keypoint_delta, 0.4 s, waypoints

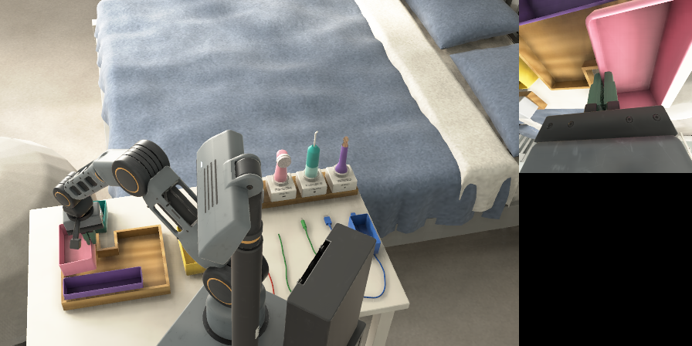R -425 1424 1195, 11 99 2, -97 11 -21, 2. Base. Camera 2334, 2 70 72, 100 -3 0

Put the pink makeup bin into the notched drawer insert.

R501505497494500498503499500
